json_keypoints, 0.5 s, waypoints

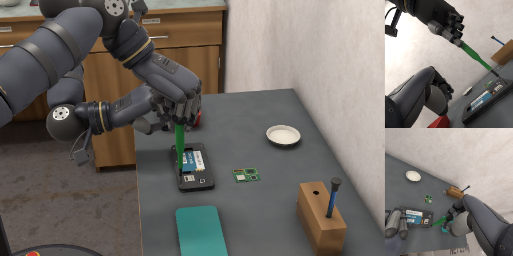R 437 -164 1023, 2 -1 -100, 99 -17 2, 2, tips 17 34 124, 17 58 126, 6 45 63, -10 43 56, -22 42 51. L 429 -50 955, 84 25 -49, -51 3 -86, 0, tips 21 -44 80, 18 -48 125, 6 -43 74, -10 -40 67, -22 -39 60. Base. Camera 509 -868 1489, -6 83 -56, 100 7 -1
{"right": {"points": [434.1, -162.2, 1143.4, 425.8, -161.8, 1023.2, 447.7, -165.6, 1023.7], "thumb": [16.6, 34.1, 124.0], "index": [16.9, 57.9, 125.5], "middle": [6.4, 44.8, 63.1], "ring": [-10.3, 43.3, 56.0], "little": [-22.1, 41.6, 50.6]}, "left": {"points": [328.3, -79.2, 1013.6, 423.5, -49.5, 946.2, 433.8, -50.0, 963.4], "thumb": [20.9, -44.3, 80.4], "index": [17.6, -47.9, 124.6], "middle": [6.0, -43.4, 74.3], "ring": [-10.1, -39.8, 66.6], "little": [-22.3, -38.7, 59.9]}, "base": [0.0, 0.0, 0.000]}

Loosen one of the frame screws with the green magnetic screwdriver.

{"right": {"points": [433.3, -161.6, 1141.4, 426.9, -162.0, 1021.2, 446.6, -165.4, 1021.8], "thumb": [19.9, 62.3, 111.6], "index": [20.9, 30.1, 111.9], "middle": [6.3, 44.3, 63.7], "ring": [-10.6, 42.7, 55.8], "little": [-21.7, 41.6, 50.5]}, "left": {"points": [328.5, -79.0, 1014.7, 423.5, -49.2, 947.0, 433.8, -49.7, 964.1], "thumb": [21.0, -44.0, 79.8], "index": [16.9, -48.4, 124.6], "middle": [6.0, -43.2, 74.8], "ring": [-10.1, -39.9, 66.5], "little": [-22.1, -38.9, 60.0]}, "base": [0.2, 0.0, 0.000]}
